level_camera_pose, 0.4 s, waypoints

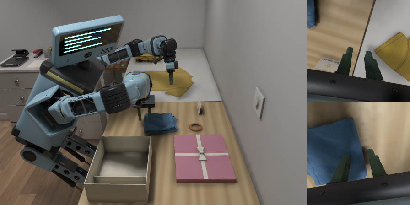R -76 727 1112, 0 100 0, -100 0 -2, 37. L 77 641 1357, 6 99 -10, 4 10 99, 26. Base. Camera 1581, -2 50 87, 100 4 0
R481682528500600500400500498037 L519660589506599490504510599026 B500500500

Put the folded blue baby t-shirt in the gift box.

R481689528500600499400500498037
